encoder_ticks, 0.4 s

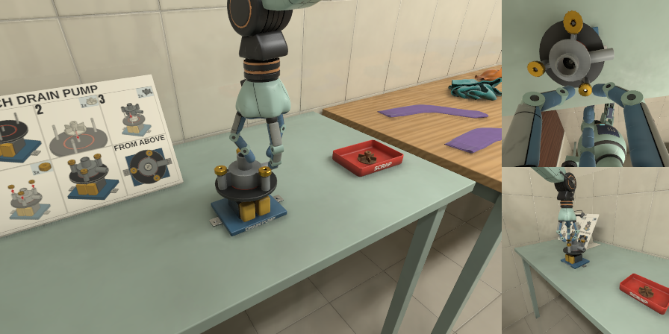R joints -31 16 89 -7 66 140, 423 249 162, 0 -1 -100, -29 -96 1, 34, tips 0 -27 146, 23 7 145, -18 17 146. Torso joints 155. Camera -51 311 422, 86 -6 -51, -10 -99 -5
1691,2225,3066,1971,2796,3645,34,0,-27,146,23,7,145,-18,17,146,155

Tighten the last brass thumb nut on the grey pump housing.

1668,2087,3138,1970,2863,3660,69,0,-43,146,37,20,147,-36,22,147,155
